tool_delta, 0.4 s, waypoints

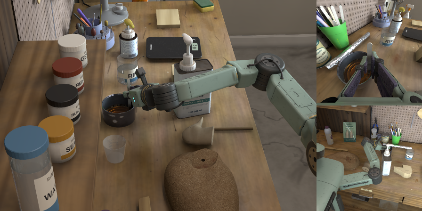R -97 989 1417, -47 48 74, 84 -1 54, 8. Base. Camera 1980, 0 59 81, 100 0 0

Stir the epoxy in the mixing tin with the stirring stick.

R520458539501499500492 B499499500
